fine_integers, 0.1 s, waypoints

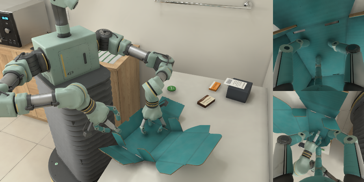R 507 -71 159, 18 54 -82, -98 17 -11, 56, tips 0 -36 146, 31 18 147, -31 18 147. L 514 137 17, 0 0 -100, 89 45 0, 56, tips 0 36 146, 31 -18 146, -31 -19 146. Base. Camera 1152 -484 848, -64 53 -56, 65 76 -3
50694,-7067,15946,-17032,19491,4079,5629,0,-3596,14614,3117,1821,14682,-3141,1837,14677,51422,13742,1712,16400,26765,-65,5602,0,3641,14610,3095,-1755,14600,-3080,-1874,14622,0,0,0

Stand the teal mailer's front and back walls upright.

52518,-6293,15664,-16053,21256,4111,5652,0,-3500,14632,3114,1814,14694,-3119,1771,14641,51145,13763,191,16496,26688,37,6628,0,3644,14605,3401,-2366,14900,-3667,-2569,14878,0,-1,1
